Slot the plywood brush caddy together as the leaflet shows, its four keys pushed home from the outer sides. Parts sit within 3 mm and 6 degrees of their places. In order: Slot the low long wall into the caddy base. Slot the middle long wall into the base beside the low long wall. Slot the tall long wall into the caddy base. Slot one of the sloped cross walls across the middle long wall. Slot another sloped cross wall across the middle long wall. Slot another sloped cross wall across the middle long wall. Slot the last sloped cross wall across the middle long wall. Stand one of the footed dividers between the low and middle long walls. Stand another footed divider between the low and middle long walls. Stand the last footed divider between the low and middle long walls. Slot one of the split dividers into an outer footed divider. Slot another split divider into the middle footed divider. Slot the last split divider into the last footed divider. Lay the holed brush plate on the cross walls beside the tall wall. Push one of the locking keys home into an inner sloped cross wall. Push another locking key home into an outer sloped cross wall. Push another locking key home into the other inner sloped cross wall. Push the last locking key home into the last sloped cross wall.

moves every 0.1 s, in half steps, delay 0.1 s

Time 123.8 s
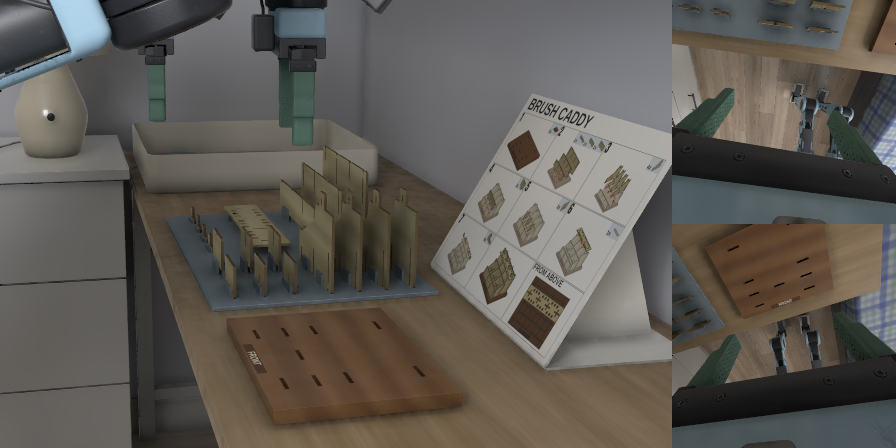C514 R495546516500600501516501401110e471505444 L445553596501600500516500401110e382497641

hold
B501502494
B505506480
B510510463
B515514449
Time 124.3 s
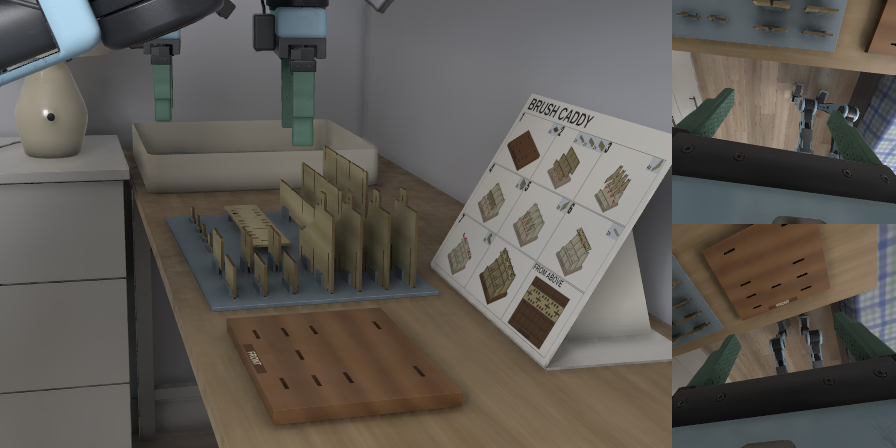C514 R496545513500600501512501401110e470505443 L449552594501600500512500401110e386497642

B517517440
B517517440
B515514446
B511511460
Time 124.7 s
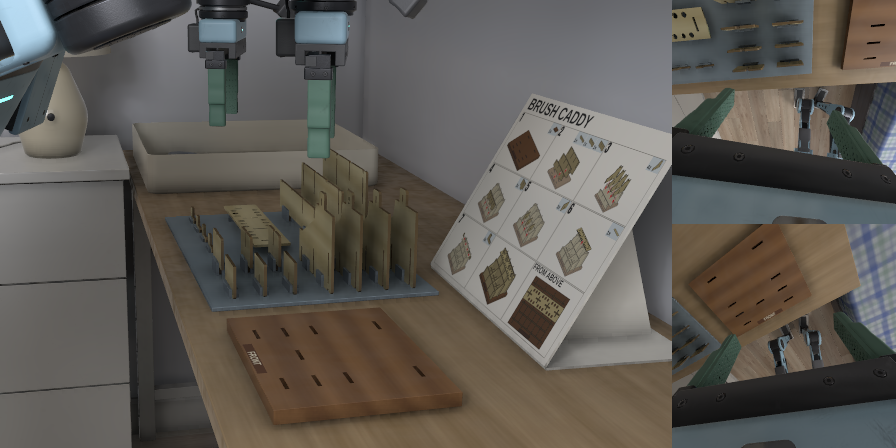C514 R503546498500600501494501400110e465505433 L471553586501600500494500400110e415497643

B506506477
hold
hold
hold
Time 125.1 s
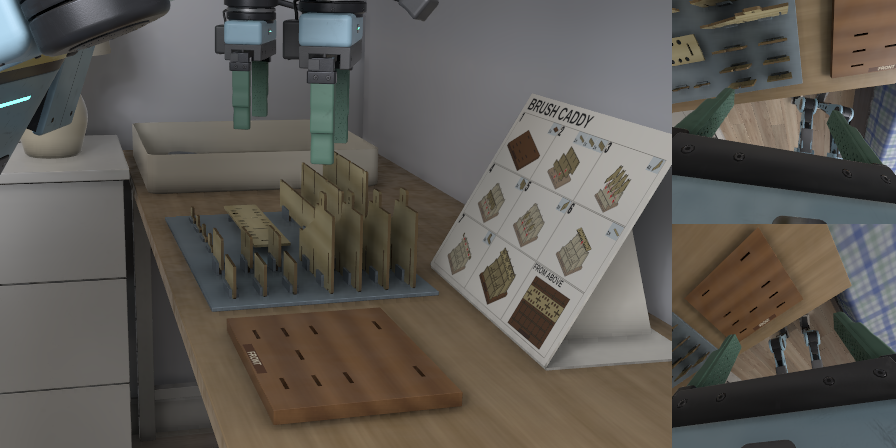C514 R504546492500600501488501401110e462505429 L477553582501600500488500401110e429497642

hold
hold
hold
hold
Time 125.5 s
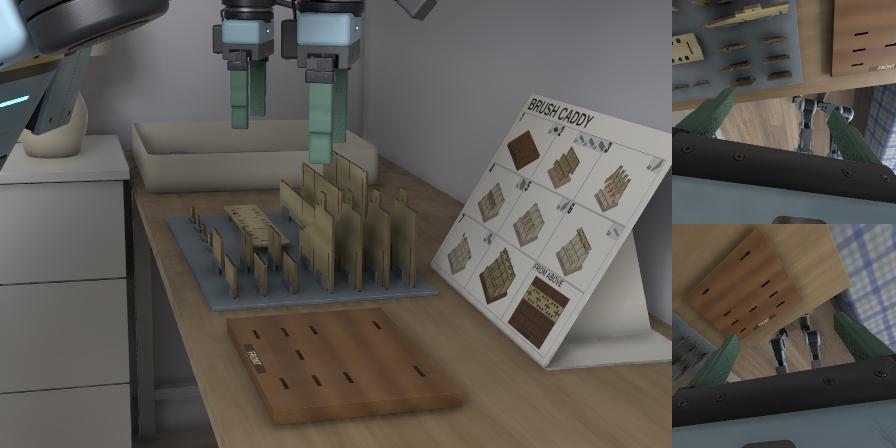C514 R504546492500600501488501401110e462505429 L477553582501600500489500401110e429497642

hold
L501500502
L502500504
L502498508502498499500
L501498513e488496503
L502496519501496497500e485498505
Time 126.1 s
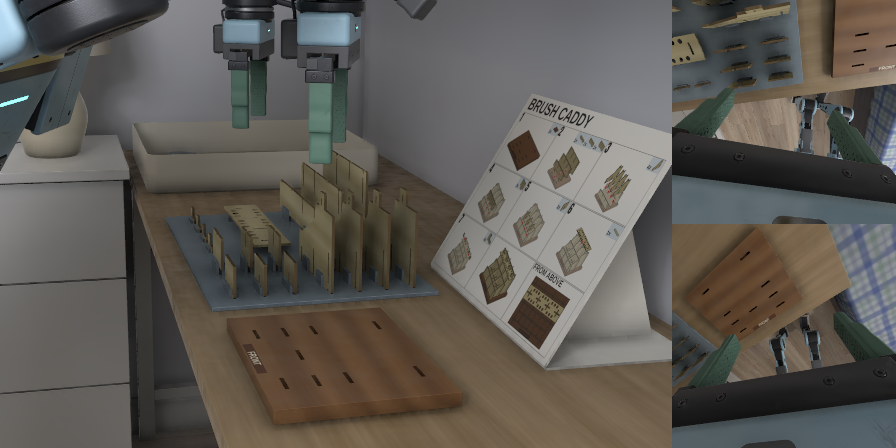C514 R504546492500600501488501401110e462505429 L478552583501600501489501401110e428498643

L502496523501496497500e484502508
L504496527501494497500e482504508
L503496530501494497500e479504507
L502496532503494496500e477504508
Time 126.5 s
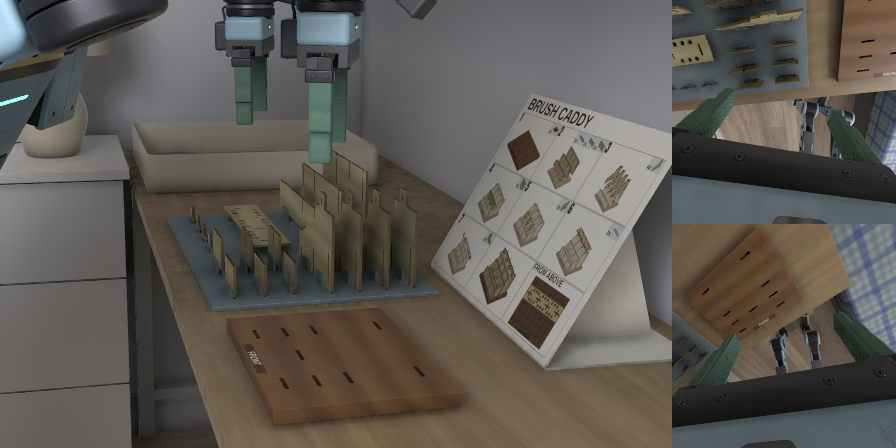C514 R504546492500600501488501401110e462505429 L478552588503600501492501400110e425498644

L502494537503494496500e476504509
L501496539501492497500e472506511
L500496542501492497500e470510512
L499498545501492497500e470512512
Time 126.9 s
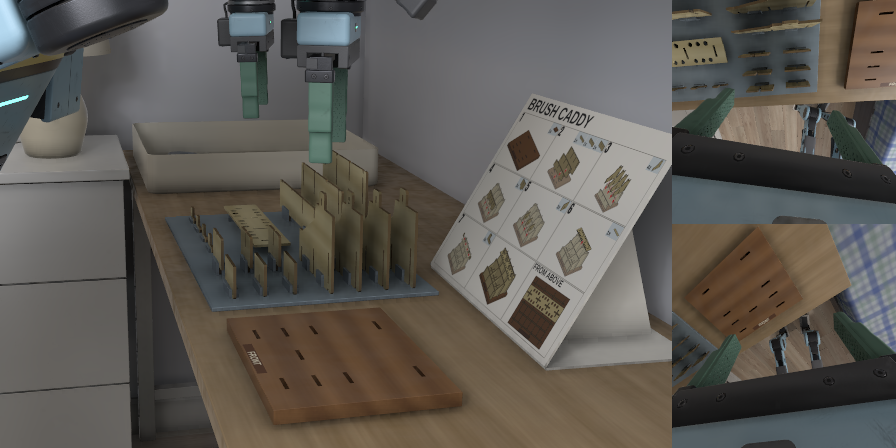C514 R504546492500600501488501401110e462505429 L479551596505600502498502400110e419499647

L497498546501492497500e470514512
L497500546501492497500e471516513
L496504544499492498500e471520513
L494506545499494498500e471522513
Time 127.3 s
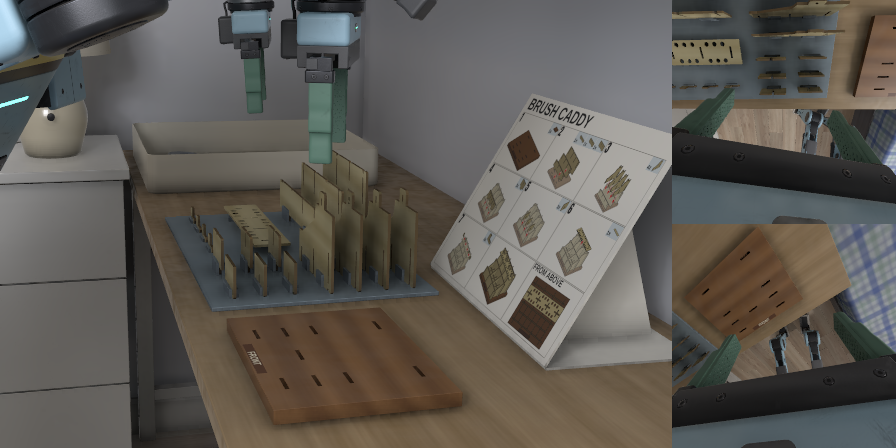C514 R504546492500600501488501401110e462505429 L478550607508600502504502400110e411504650

L494508545499494498500e473524513
L493510543499494498500e475526512
L494514538497496499500e478528510
L495514536496496502500e483530510
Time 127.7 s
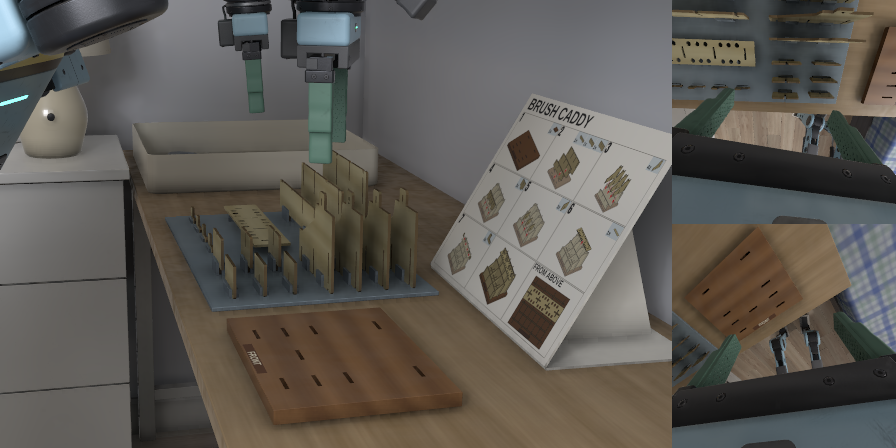C514 R504546492500600501488501401110e462505429 L477552616509600501509500400110e405510653

L494516534e485532511
L495520531498498501500e487536510
L497522528496500500500e491536509
L499522522496502502500e495536509
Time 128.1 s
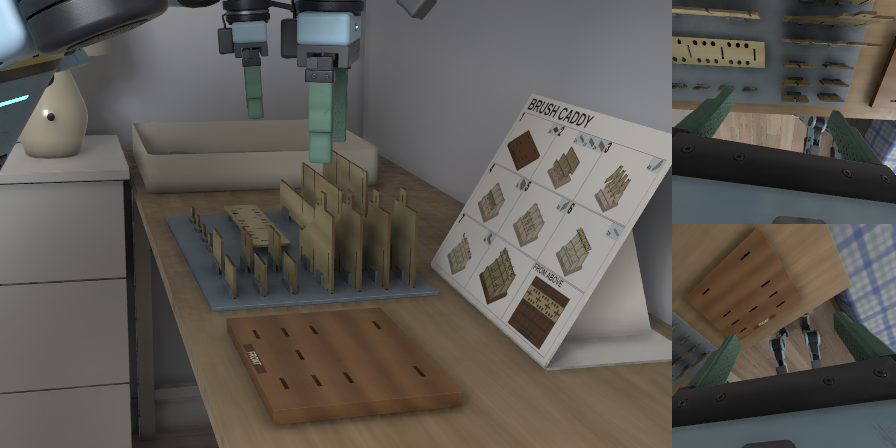C514 R504546492500600501488501401110e462505429 L476556624508600498511498401110e403517655

L500522520e499534507
L500524515498504501500e503534505
L503522512496506502500e504530505
L505520511497506504500e511528504
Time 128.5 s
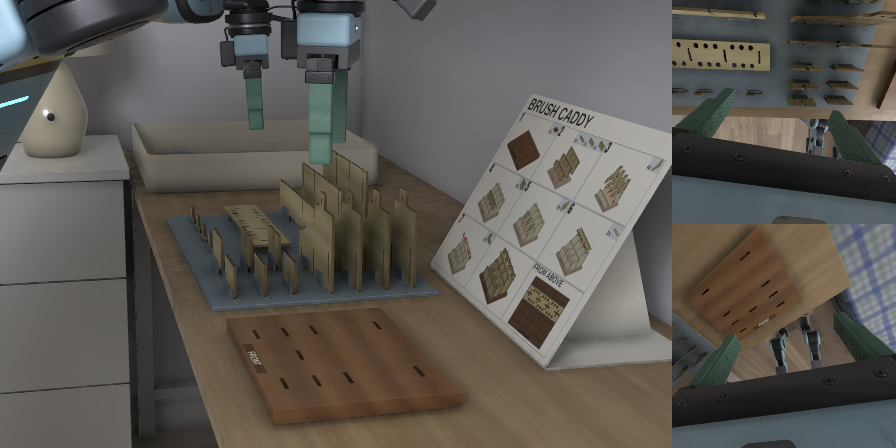C514 R504546492500600501488501401110e462505429 L477561628508600496508495400110e403524657

L506522508499506503500e512530503
L509520505501506502500e512528503
L508518503501506502500e514524502
L508514503501508502500e512516501
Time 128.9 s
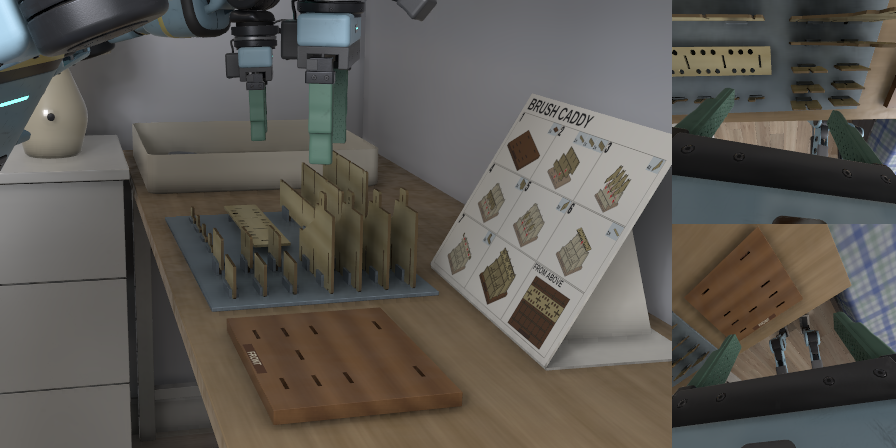C514 R504546492500600501488501401110e462505429 L478565629506600495504494400110e405529657

L510514502501508502500e516516501
L510512502502506504500e520514500
L512510501504508503500e518510501
L509510500503508501500e516508501
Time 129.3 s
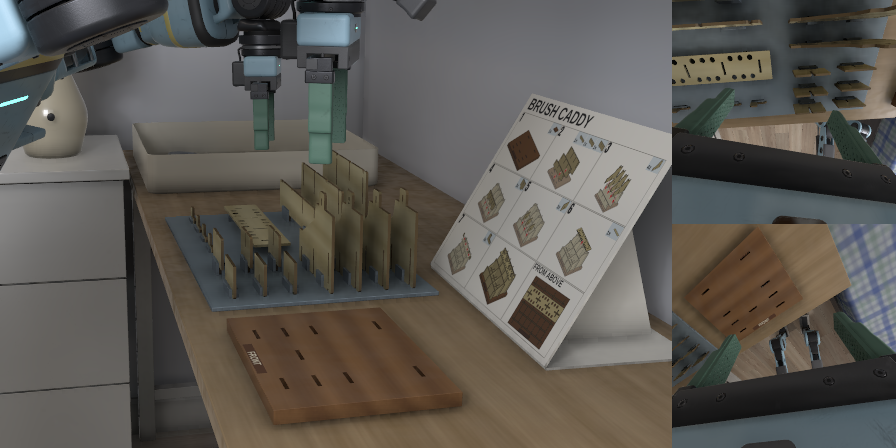C514 R504546492500600501488501401110e462505429 L480568630504600495499495400110e408533657

L508506498503506501500e511506499
L509504500503506501500e513504500
L507506501504506503500e513504500
L507504501503506501500
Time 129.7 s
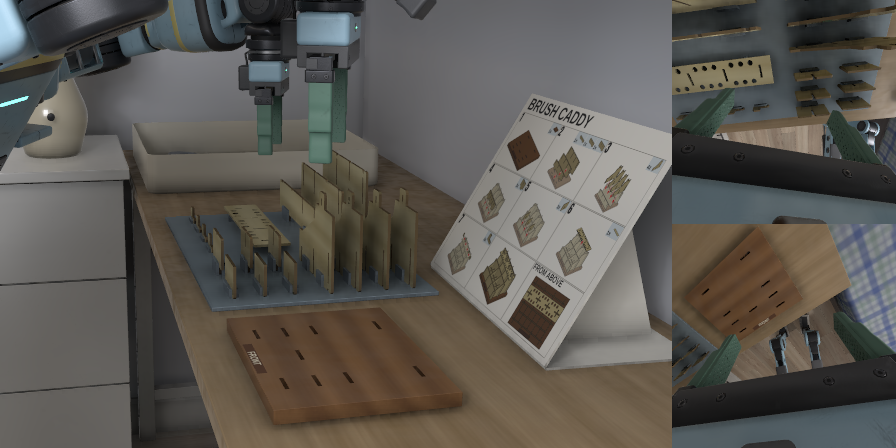C514 R504546492500600501488501401110e462505429 L482570629502600497494497400110e411534657

L507502501503504501500
L504502500503504501500
L504502500
L504500500503502501500
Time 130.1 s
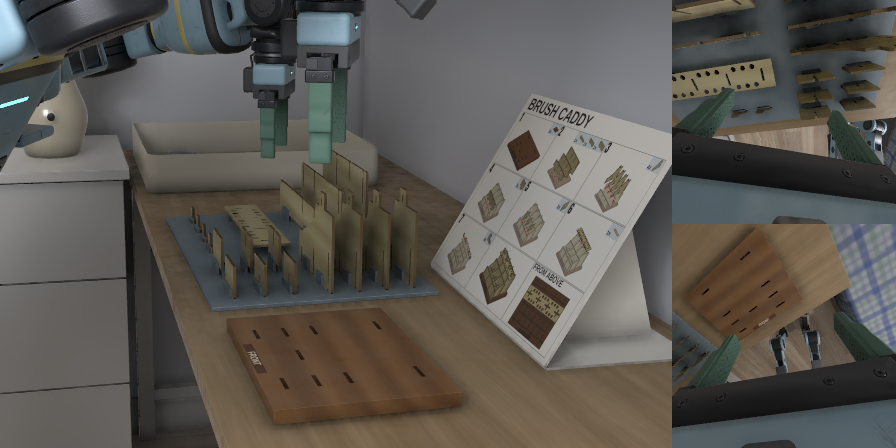C514 R504546492500600501488501401110e462505429 L483570630501600499490499401110e413534657

L503500501
hold
hold
R490500474 L501492513500514500460
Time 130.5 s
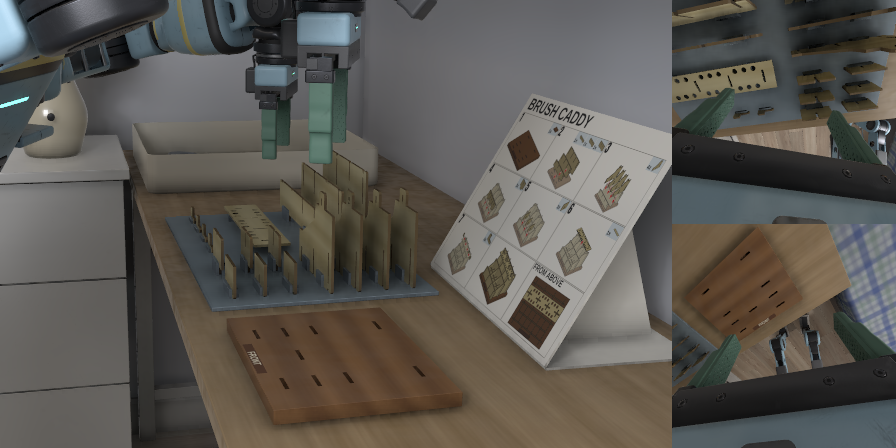C514 R504546492500600501488501401110e462505429 L484571630501600500489500401110e414534657

R481500445 L506486526500528500460
R475500428 L507490534500532500460
R474500424 L508500540500534500460
R474500424 L509508547500536500460
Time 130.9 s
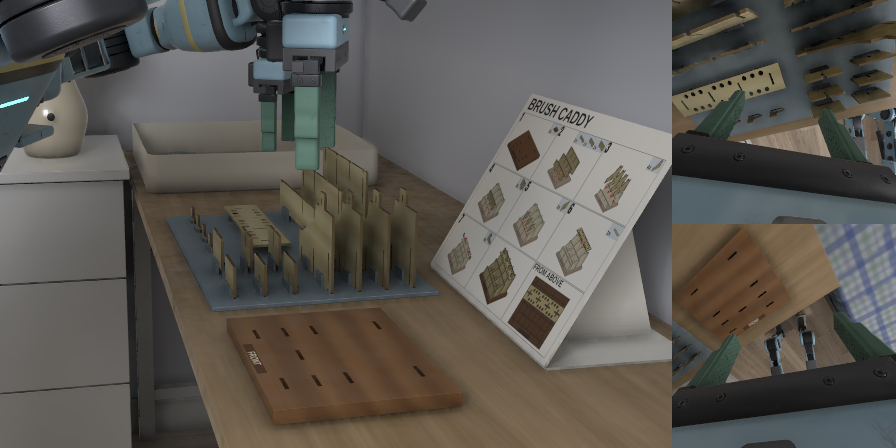C514 R499546480501600501488501401110e457507415 L485569636501600500470500405073e414534657

R474500424e466506432 L509510549500536500460
R474500424e464504437 L509510549500534500471
R474498424e460506437 L509508547500534500500
R472498425e459510440 L509510547500536500500
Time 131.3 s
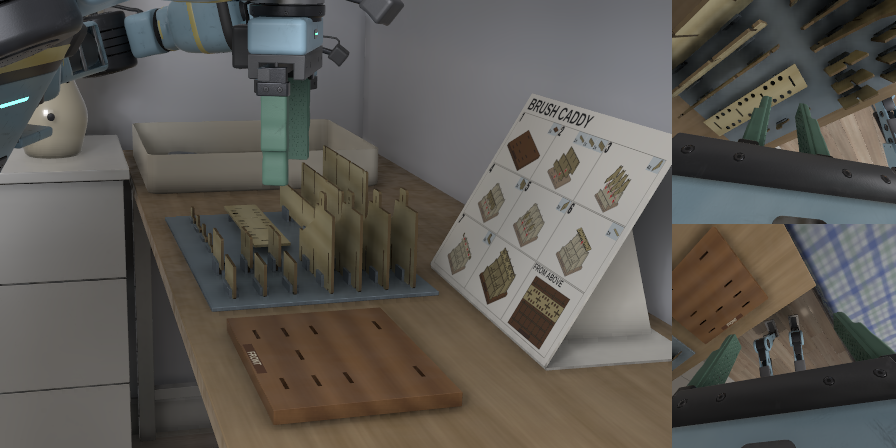C514 R494546466501600501488501401110e451508404 L487570645501600500449500414023e413534657

R473500427e458514442 L509510547500536500500
R474500426e455512446 L509510547500536500500
R475500423501500502500e452510449 L509508547500536500500
R474500424 L509508547500534500500
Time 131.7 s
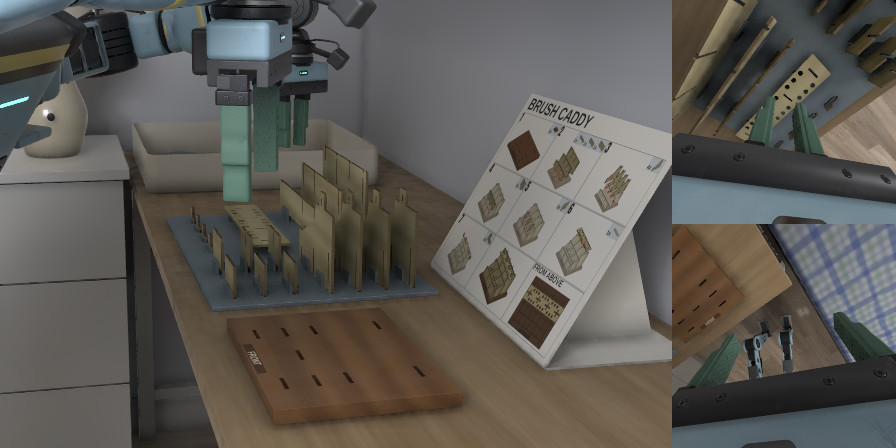C514 R487546448501600501489501401110e438511389 L489573656500600499425500434022e415535656

R473500429 L510510546502534499500
R479500441 L510512546502536499500
R487500458 L509518547500536500500
R493500479 L507534543500534500500
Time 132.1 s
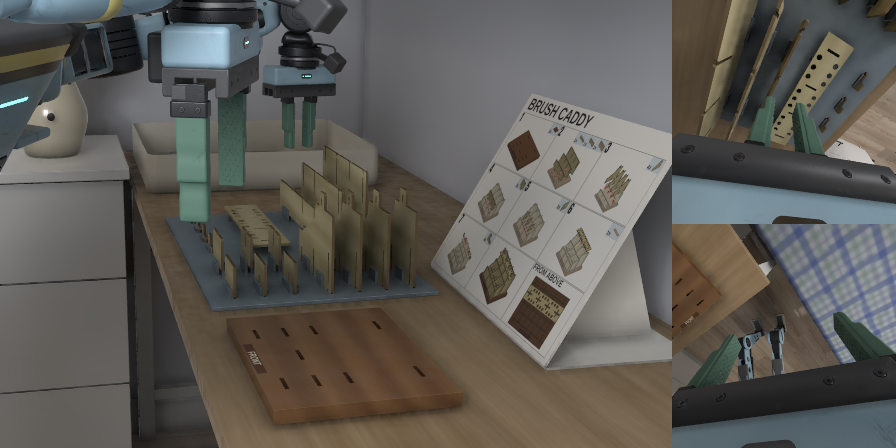C514 R482546435501600501488502401110e431514382 L491575665500600500412500453022e416535656

R497500495 L507552534500530500500
L504562522500520500500
L502560508502510499500
L498536501
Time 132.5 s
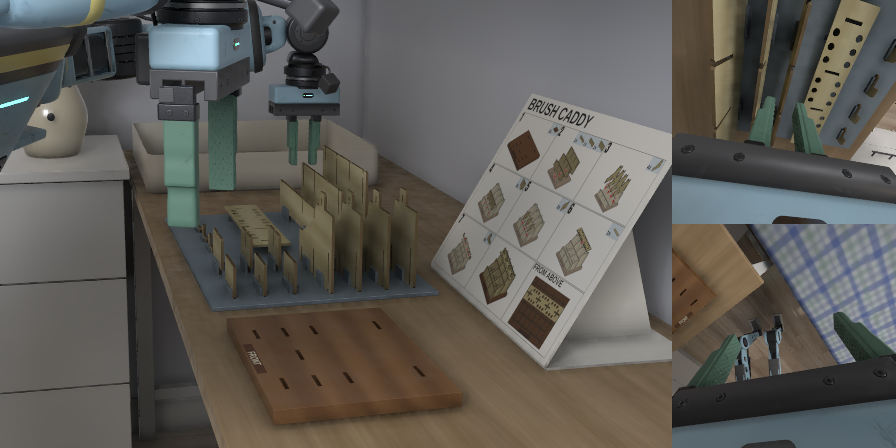C514 R481546432500600501488501401110e429514380 L493586673500600499404500473022e418536656

hold
L500500500
hold
L500504500
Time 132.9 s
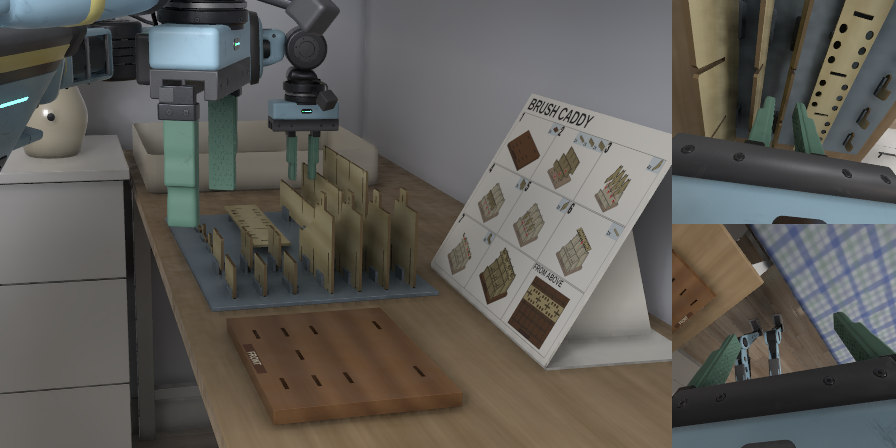C514 R481546432500600501488501401110e429514380 L493589673500600500403500474022e418536656

L496518500
L491534500497498499500
L494544501
L496544502499498498500
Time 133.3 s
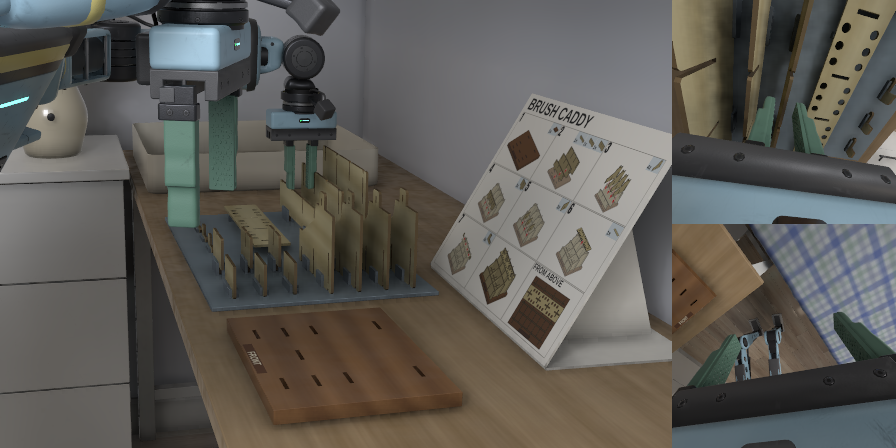C514 R481546432500600501488501401110e429514380 L492594673501600499404500473022e417537656

L500544500
L499538498
L500524500
hold
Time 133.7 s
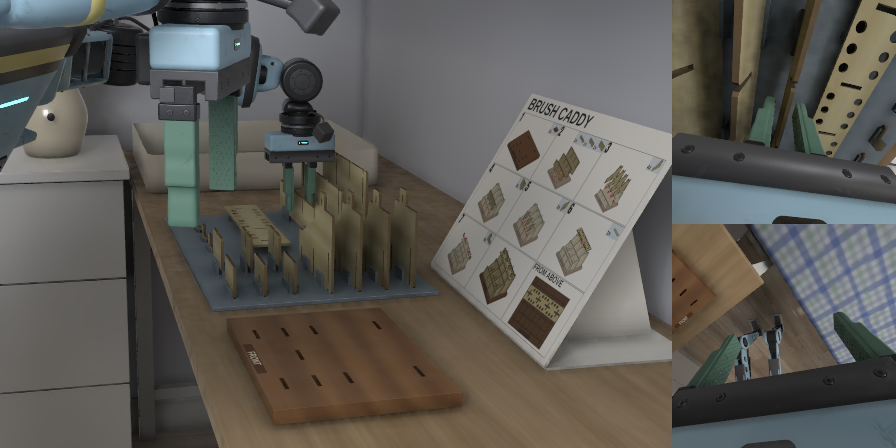C514 R481546432500600501488501401110e429514380 L491604673501600499404501473022e417537656

L500500500
L500498500500500500478
hold
hold
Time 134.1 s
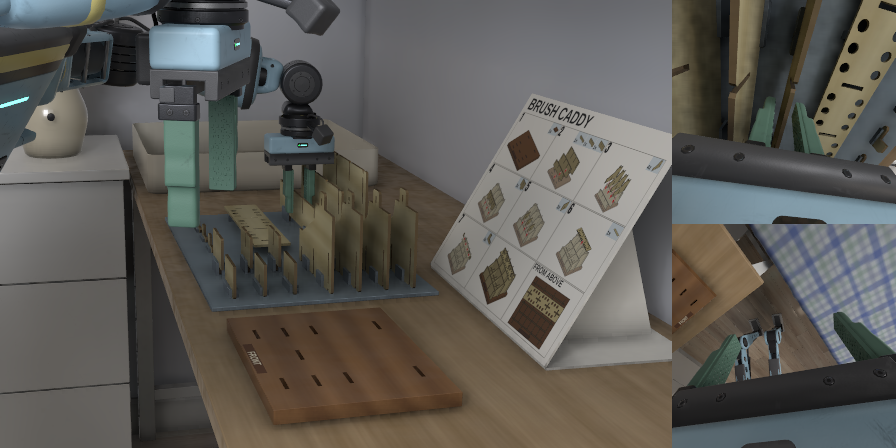C514 R481546432500600501488501401110e429514380 L491603673501600499404501472014e417537656

hold
L502496499
L502474499
L499448494
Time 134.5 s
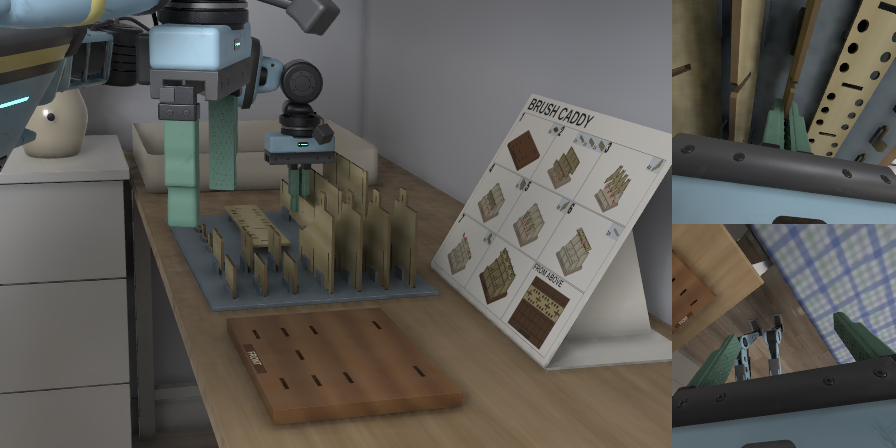C514 R481546432500600501488501401110e429514380 L492601673501600499404501472003e417537656

L495434469
L490434441
R500500500500498500500 L486444418
L485458406
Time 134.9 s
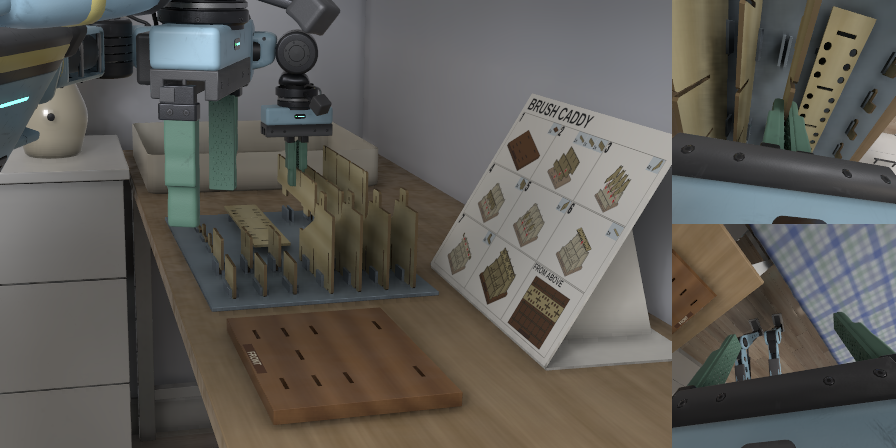C514 R481546432500600501489501401110e429514380 L490589664502600500404502473003e413535657

L485468397
L486474394
L489484391
L493492391499500503500
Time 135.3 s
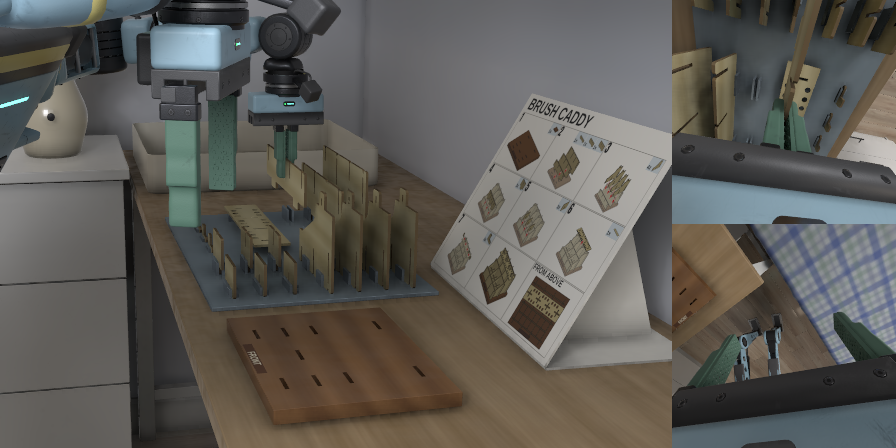C514 R481546432500600501489501401110e429514381 L486582639502600500404501472003e411534657

L497500389
L500506390
L500506392
Re498500501 L501506389e559508486
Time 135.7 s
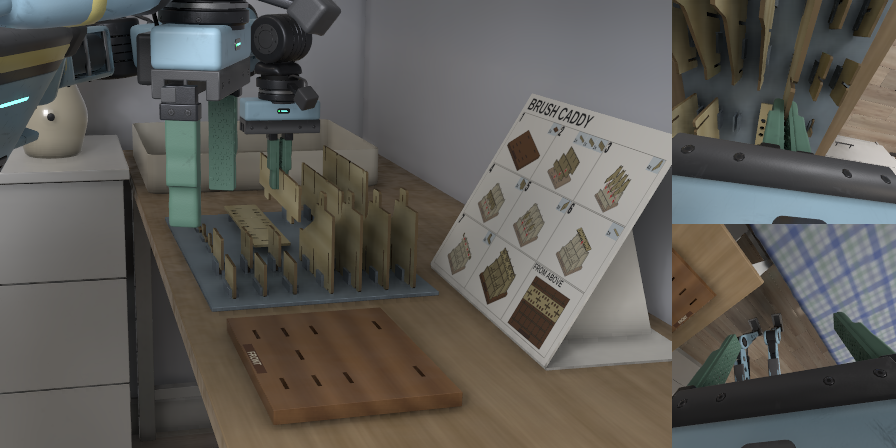C514 R481546432500600501489501401110e429514381 L486583618501600500404500472003e417536656

L502504391500502500500
L505500387
L505504387
L508502390
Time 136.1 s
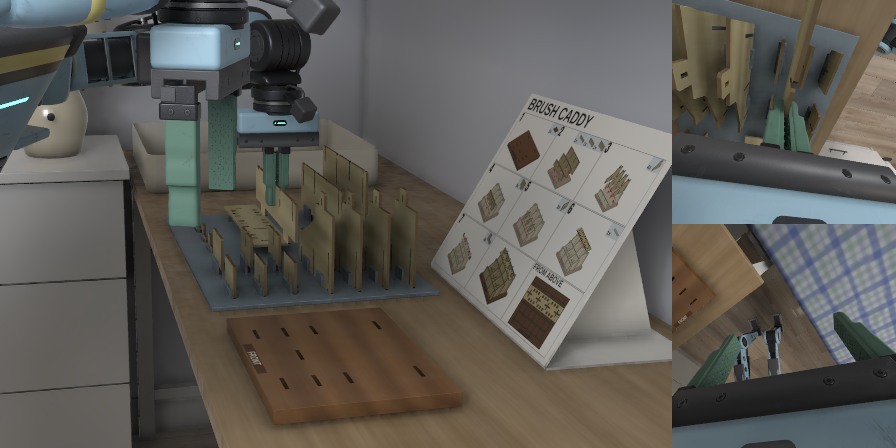C514 R481546432500600501489501401110e429514381 L486583594501600500404501473003e432538652

L508502390
L508504393e588506442
L508504393e583504437
L508502390e582504429
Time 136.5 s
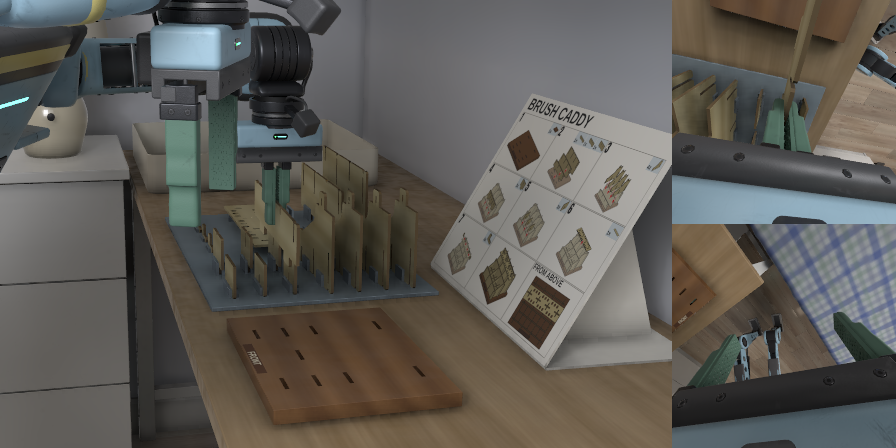C514 R481546432500600501489501401110e429514381 L487584570500600500404500473003e451540641

L507504391
L507502391
L507502391
L507502391
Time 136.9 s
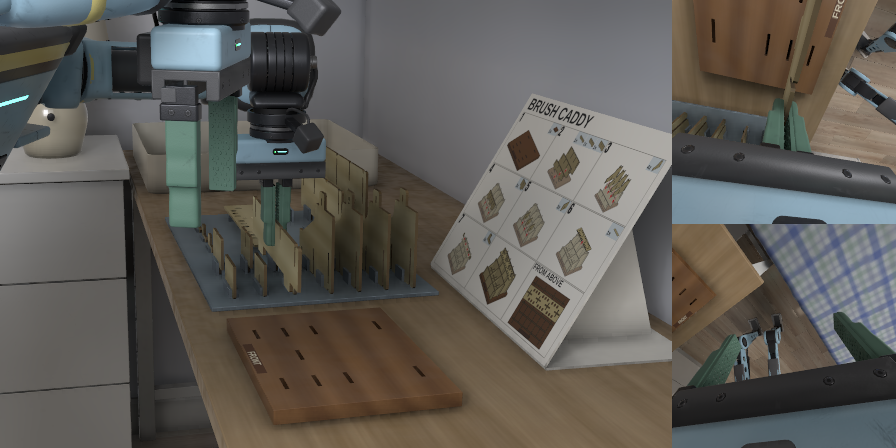C514 R481546432500600501489501401110e429514381 L488585547500600500404500473003e468541623

L505502392e551498406
L502506395e542498405
L502518415e529506420
L502530437
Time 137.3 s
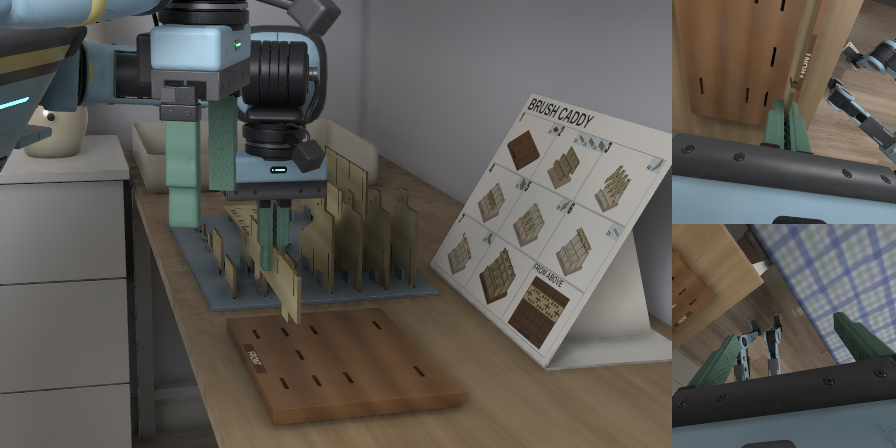C514 R481546432500600501489501401110e429514381 L489586524500600500404500473003e479542602

R500500500 L501536469
L500530491
L498518501
hold
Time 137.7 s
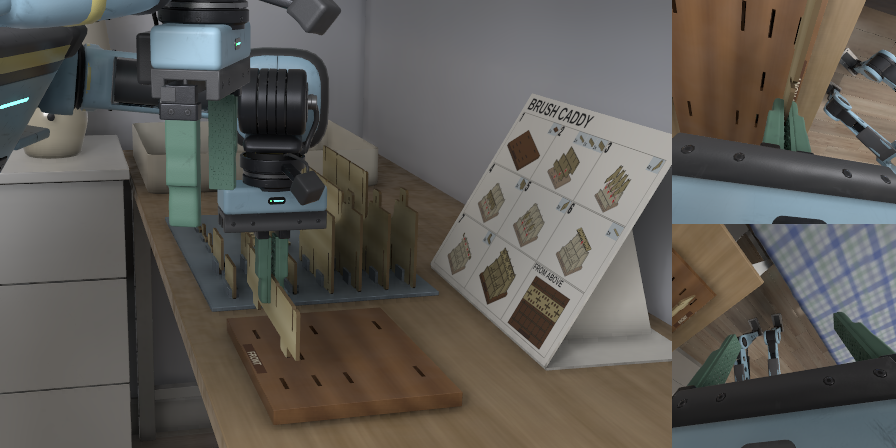C514 R481546432500600501489501401110e429514381 L489593518500600499404500473003e481545594

hold
hold
L500512500
L501524497
L500530496
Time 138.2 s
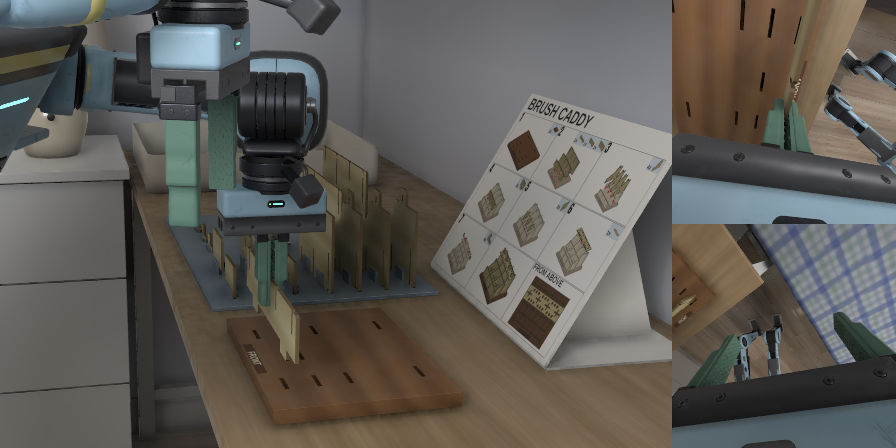C514 R481546432500600501489501401110e429514381 L489594518500600499404500473003e481546594

L498528496499500498500
L499520498
L500512500
L500512500
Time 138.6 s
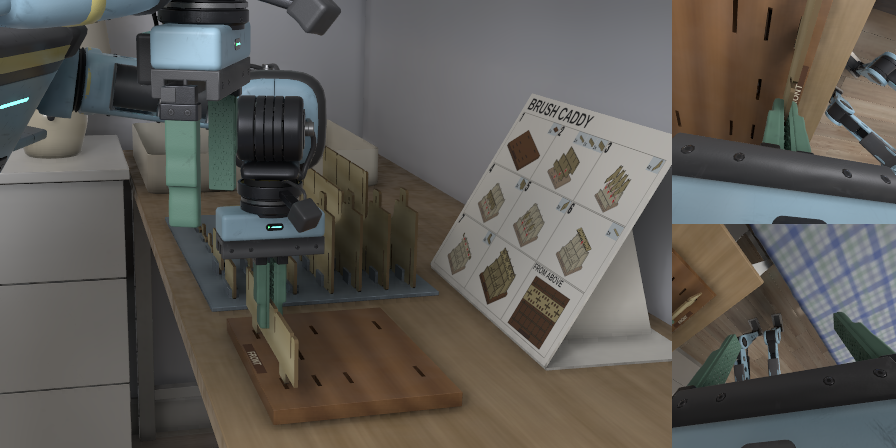C514 R481546432500600501489501401110e429514380 L489600517501600499404500473003e481549594

L500516500
L500518500
L500518500
L500512500
